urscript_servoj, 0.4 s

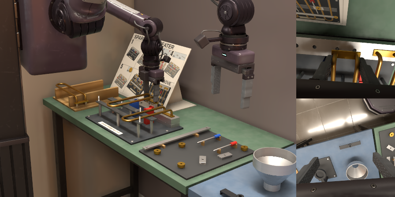R joints 8 126 -18 109 -70 31 106, 355 -501 337, 0 0 -100, 0 100 0, 110. L joints 87 38 -111 88 -67 -2 -29, 499 203 96, 0 0 -100, 18 -98 0, 53. Torso joints 793. Base. Camera -305 -1364 702, 43 84 -33, 89 -45 0
servoj([0.1422, 2.1987, -0.3165, 1.8967, -1.2188, 0.5409, 1.8488]) # right
rq_move(0) # right
servoj([1.5117, 0.6673, -1.9310, 1.5403, -1.1720, -0.0391, -0.5143]) # left
rq_move(133) # left
set_torso([0.793])
set_base([0.000, 0.000, 0.0000])

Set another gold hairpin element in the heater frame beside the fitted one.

servoj([1.5026, 0.6611, -1.9331, 1.5250, -1.1658, -0.0369, -0.5223]) # left
rq_move(156) # left
set_base([0.000, 0.000, -0.0002])
